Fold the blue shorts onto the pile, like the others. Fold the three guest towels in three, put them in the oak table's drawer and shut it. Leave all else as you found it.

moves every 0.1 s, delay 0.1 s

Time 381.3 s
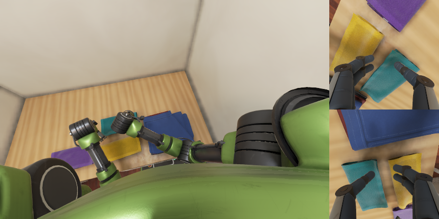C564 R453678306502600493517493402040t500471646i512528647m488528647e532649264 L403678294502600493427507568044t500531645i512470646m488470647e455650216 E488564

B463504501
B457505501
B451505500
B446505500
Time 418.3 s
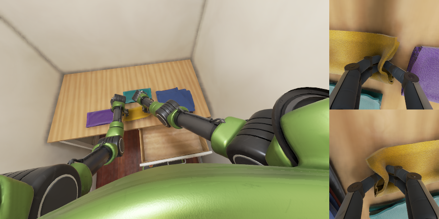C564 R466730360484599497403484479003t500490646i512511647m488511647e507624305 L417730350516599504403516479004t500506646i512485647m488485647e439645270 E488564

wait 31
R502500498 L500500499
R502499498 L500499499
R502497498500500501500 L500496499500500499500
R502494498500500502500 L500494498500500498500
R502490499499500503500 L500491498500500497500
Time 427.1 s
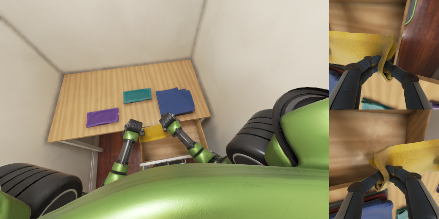C564 R510718313471596503406473480003t500491646i512512647m488511647e564651243 L459718304525596513405527484003t500505645i512485647m488485647e440651216 E488564

R536519490503501500500 L535518493503501500500
R535526492503501501500 L534526495503502500500
R533532493504501501500 L532532496503502500500
R528536495 L527537497503502500500
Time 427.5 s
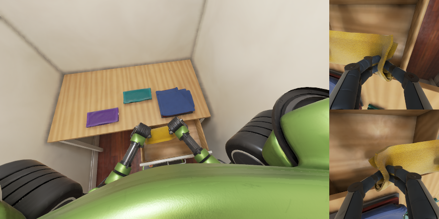C564 R521725311471595506406472480003t500491646i512512647m488511647e568648234 L470725302525596516405527486003t500505645i512485647m488485647e438651219 E488564

R522539496504501500500 L521539498503501500500
R514541499504501500500 L514541500504501500500
R508543500505501500500 L507542501504500501500
R503544502505501499500 L503544502504500501500
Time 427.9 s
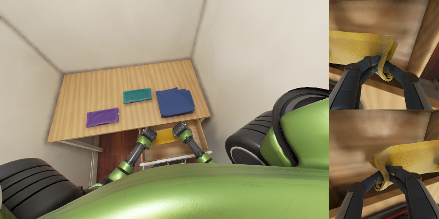C564 R526738310470595510406473480003t500491646i512512647m488511647e567648232 L476738302524595519404527488003t500505645i512485647m488485647e439651223 E488564

R501544504505501499500 L501544504504500502500
R500543507505500499500 L500543506505500502500
R499540509505500500500 L499540509505500502500
R498537516505500500500 L497537515505500502500
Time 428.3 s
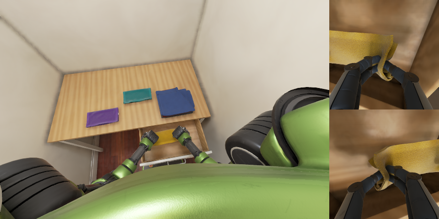C564 R527750312471595514406475479003t500491646i512512647m488511647e565649236 L476750304522595523404525489003t500505645i512485647m488485647e441652227 E488564

R497533521505501499500 L497533521504500502500m500513495
R496527525504501499500 L495527525504500502500
R496520524504500499500 L495520524
R496514520 L496514520502500501500
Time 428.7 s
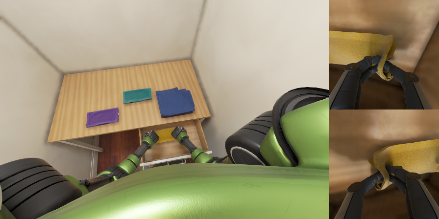C564 R525761318472594519405476478003t500491646i512512647m488511647e560651244 L475761310521594527403524490003t500505645i512485647m488485647e446652236 E488564

R497508514502500500500 L497509514
R499504508 L498504507501500501500
L499501503
R500500500
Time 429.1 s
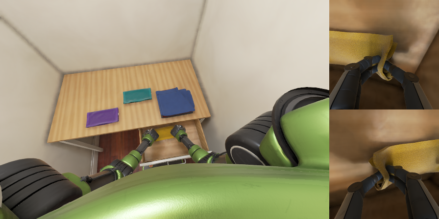C564 R525764323472594521405476478003t500491646i512512647m488511647e556652249 L474764315520594528403523490003t500505645i512485647m488485647e449652242 E488564

hold
hold
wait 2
R499499500
L499500499
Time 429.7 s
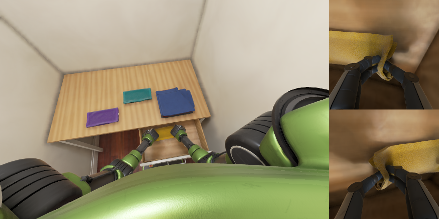C564 R525764323472594521405477478003t500491646i512512647m488511647e556652250 L474764315520594529403523490003t500505645i512485647m488485647e449652242 E488564

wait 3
R500501499 L500500500
R500502499 L500501500
R500505500500500499500 L500504500
R500507500 L500507500500499501500
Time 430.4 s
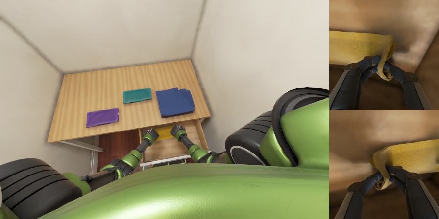C564 R524764323472594521405477478003t500491646i512512647m488511647e556652251 L474764315519594529403523490003t500505645i512485647m488485647e450652243 E488564

R500511501500501498500 L500511501500499502500
R500514501501501498500 L500513502
R500514501 L499514501500500502500
R499512501 L499512501500500502500
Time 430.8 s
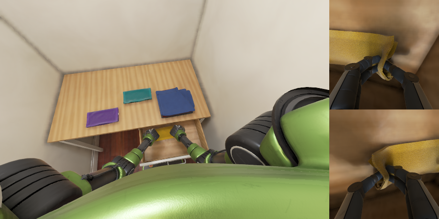C564 R524768324474594521405478478003t500491646i512512647m488511647e554652254 L474768316518594529403522490003t500505645i512485647m488485647e453651248 E488564

R500508500500500499500 L499509500
R500505500 L500505500
R500503500500500499500
hold
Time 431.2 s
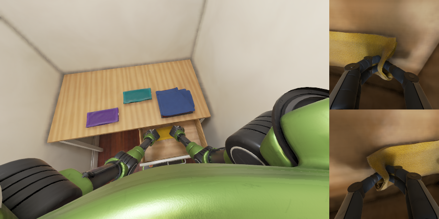C564 R524771324475594521405479478003t500491646i512512647m488511647e552652257 L474771316516594529403520490003t500505645i512485647m488485647e455650251 E488564

hold
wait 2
Rt500512494i500491496m500490496 L499500499t500490495i500510496m500511496
Rt500498498i500503499m500502499 Lt500505499i500500498m500500498
R501499499t500483500i500515500m500515500 Lt500521500i500489499m500488499
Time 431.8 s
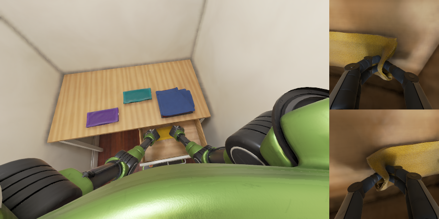C564 R524771324475594522405480478003t500491646i512512647m488511647e552652257 L474771316516594529403520490004t500506645i512485647m488485647e455650252 E488564

Rt500478500i500519500m500519500 Lt500525500i500485499m500484499
Rt500479500i500517500m500518500 Lt500523500i500485500m500485500
Rt500490500i500509500m500509500 Lt500511500i500492500m500492500
Ri500503500 Lt500503500
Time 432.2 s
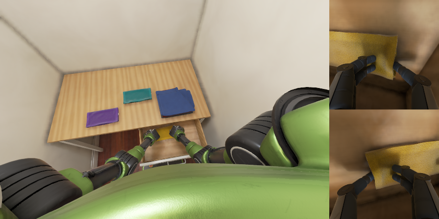C564 R524771324475594522405480478043t500469646i512529647m488530647e552652257 L473771316516594528403520490044t500531645i512470646m488471646e455650252 E488564

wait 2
R501500499 L498499499
R503500500 L497499499
R504499500 L495499498
R505499500 L495499498
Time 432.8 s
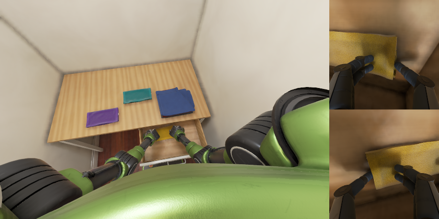C564 R525771324475594522405480478046t500468646i512531647m488531647e552652257 L473771316516594528403520490046t500532645i512469646m488469646e454650251 E488564

R505499500 L495499498
R505499500 L495499499
R505499500 L495500499
R505499500 L494500498
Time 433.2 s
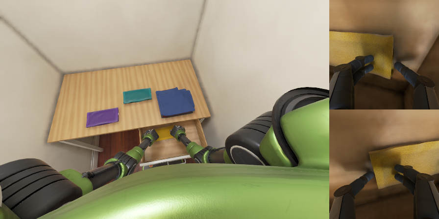C564 R526771325475594522405480478046t500468646i512531647m488531647e553652256 L471771316516594529403520490046t500532645i512469646m488469646e453650250 E488564

R506499500 L494500498
R505499501 L495499498
R505499500 L496499498
L497499499
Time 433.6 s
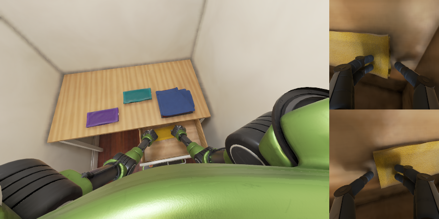C564 R528771325475594522405480478046t500468646i512531647m488531647e553652256 L469771315516594528403520490046t500532645i512469646m488469646e452651249 E488564

R502499500
L498499500
R501500500
hold
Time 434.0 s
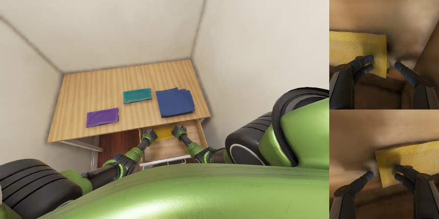C564 R529771325475594522405480478046t500468646i512531647m488531647e553652255 L469771315516594528403520490045t500532645i512469646m488469646e452651249 E488564

Lt500501500
hold
hold
R500495498t500502499i500499499m500498499 L500496498t500499500m500501500
R500491496500500501500t500507498i500495499m500494498 L501492496500500499500t500494499i500504500m500504500
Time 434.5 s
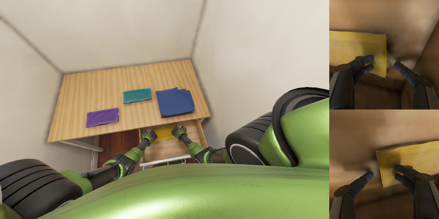C564 R529771325475594522405480478045t500468646i512531646m488530647e553652255 L469771315516594529403520489045t500531645i512469646m488469646e452651248 E488564

R500482493t500502500i500499500m500498500 L503483493500500498500t500490498i500507499m500508499
R500474489500500502500t500506499i500496500m500495500 L504474489500501497500t500487496i500510498m500510498
R501462483498499503500t500501500i500499500m500499500 L505462484500501497500t500503501i500500501m500500501
R502453478497499503500t500499500i500500501m500501500 L505453479499501497500i500497501m500496501
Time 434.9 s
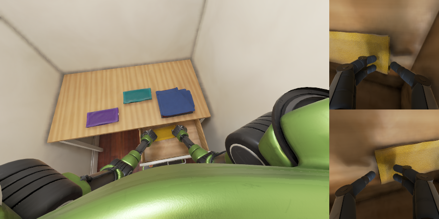C564 R529764322473594521405478478036t500474645i512527646m488526646e557652247 L470764313518594528403522490027t500521643i512476645m488477645e448652239 E488564

R502447476496499502500t500497501 L504447477497501497500
R502444478495500501500 L502443478496500497500
R499441484495500501500 L499440484495500497500
R495438491495500501500 L495438490495500497500
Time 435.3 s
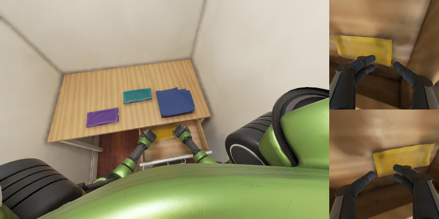C564 R530747316472594517405475479040t500471645i512528647m488528646e564649235 L471747307521594525404524489039t500529646i512472646m488472647e440652226 E488564

R491436496495499501500 L491436496495501497500
R488436499495499501500 L488436499495501498500
R485442500495500501500 L485442500496501498500
R482450502495501501500 L483450503496501499500
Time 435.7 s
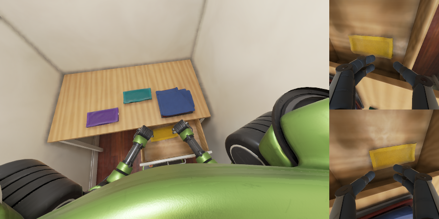C564 R526727315471595512406473480040t500471646i512528647m488528646e566648232 L468727305524595520404526489039t500529646i512472646m488472647e438651219 E488564

R478460507496502501500 L479460510497502499500
R474467515497504501500 L476467520497504500500
R469473524498505501500 L471473533498505500500
R465477532498506500500 L467477543498506501500
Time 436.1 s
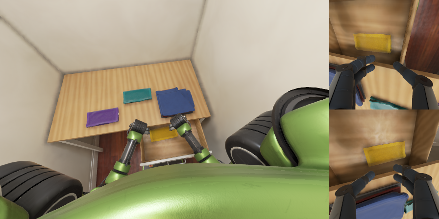C564 R519715319470595509405472484040t500471646i512528647m488528646e564650238 L461715310525595516404527491039t500529646i512472646m488472647e441651220 E488564

R462480538498506500500 L463480552498506501500
R459482541498506500500 L461482556498506501500
R459484542498506501500 L460484557498506501500
R459485541498506501500 L461485555499506501500
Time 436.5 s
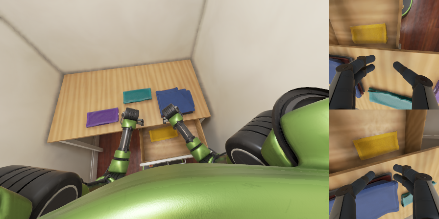C564 R507710331471595509405472491040t500471646i512528647m488528646e555652253 L449710327526596512404527497040t500529646i512472646m488472647e445652235 E488564

R461485538498506501500 L462485552499506502500
R462486536498506501500 L463486549499506502500
R462486535498506501500 L464486548499506502500
R462487535499506501500 L464487547499506501500
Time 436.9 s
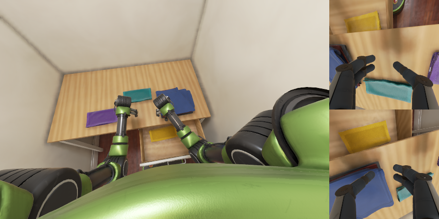C564 R496706341470595509404471497040t500471646i512528647m488528646e547652264 L439706341526596509403525503040t500529646i512472646m488472647e445651247 E488564

R462488535499506501500 L464488548499506501500
R462489535499506501500 L464489548499506501500
R462490534498506501500 L464489548499506501500
R463490534498506501500 L464490547499505501500
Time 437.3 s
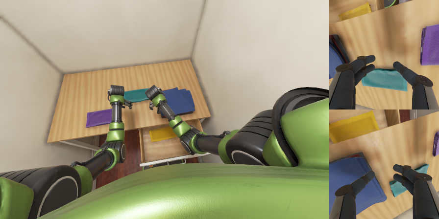C564 R483702354470595509405470505040t500471646i512528647m488528646e534647280 L426702358525597505404525509040t500529646i512472646m488472647e440645268 E488564

R467492530498505501500 L468491542499505501500
R473493526499505501500 L473493535499504501500
R481495518 L481495525499503501500
R487496512 L488496516
